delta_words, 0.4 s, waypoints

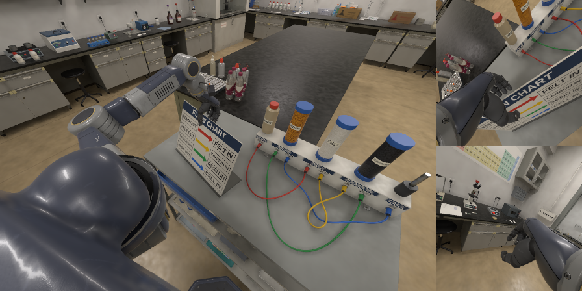R 525 429 -292, 35 84 -42, 17 -50 -85, 15, tips 15 26 124, 15 69 126, 7 43 74, -10 40 66, -22 39 59. L -46 434 557, -20 97 -17, -74 -26 -62, 52, tips 15 -13 124, 21 -81 125, 4 -79 125, -13 -79 122, -28 -81 110. Base. Head 39 46. Camera 691, 0 72 69, 100 0 0

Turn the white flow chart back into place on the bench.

R right 0 open 1t500500501i500500500m500500500r500500500l500500500 L right 7 up 42 away 6 tipaway 0 close 2t500499501i500502500m500500500r500500500l500499500 B500500500
